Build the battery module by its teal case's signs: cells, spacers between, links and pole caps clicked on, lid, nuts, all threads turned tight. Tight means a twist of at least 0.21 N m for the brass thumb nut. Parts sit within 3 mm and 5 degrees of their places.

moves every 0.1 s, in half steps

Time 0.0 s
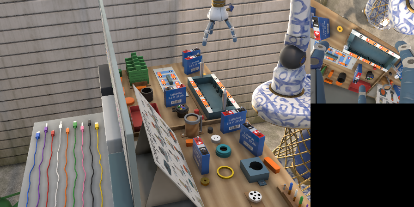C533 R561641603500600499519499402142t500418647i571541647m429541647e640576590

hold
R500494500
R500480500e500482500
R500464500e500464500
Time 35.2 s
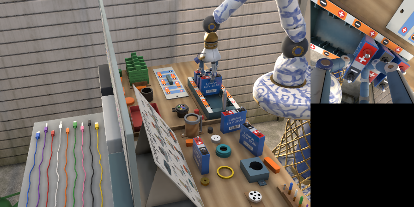C533 R552682584502600497479503598018t500473646i505511642m494511641e614569585

R501506498
R501506498500500500500
R501506498502500501500i484480483m515483486
R501506498
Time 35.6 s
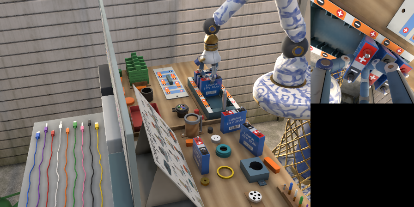C533 R552684584501600498479502598018t500473646i505511642m494511641e613569585

R501506498
R501504498500500500500
R501504498
hold
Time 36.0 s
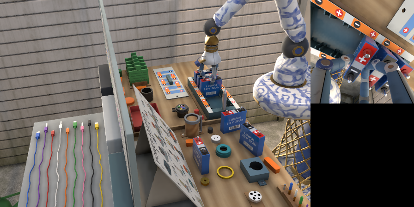C533 R552684583501600499479501598018t500473646i505511642m494511640e613569585

R500496500
hold
hold
hold
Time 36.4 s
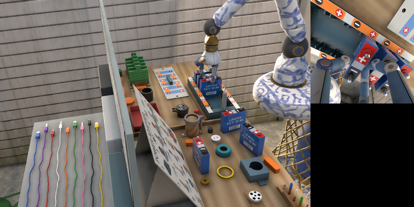C533 R552684583501600499479501598018t500473646i505511642m494511640e613569585

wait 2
R501502498t500518492i490487491m510490492
Rt500503499i498498499m502498499
R501502498t500499500i501500500m499500500
R501502498t500498500i501501500m499501500
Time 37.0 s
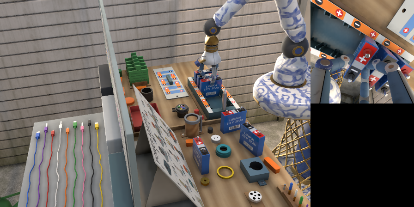C533 R552684583501600499479501598021t500472647i506512642m493512641e613569585

R502502496t500498500i502501500m498500500
Rt500498500i502500500m498500500
R501500498t500497500i511502501m490502502
R501494498t500498500i519503503m485504504
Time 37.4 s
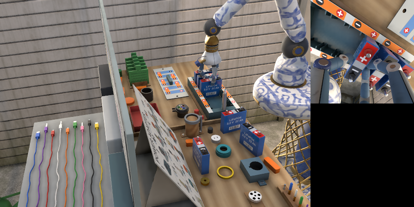C533 R552684583501600499479501598028t500469647i510514642m489515642e613569585

R499478497t500501500i522504504m480503505
R502458496500498500500t500501500i520505504m481504505
R510434485500486500500t500496500i521504501m487502502
R523418469500472500500i510502501m495501501
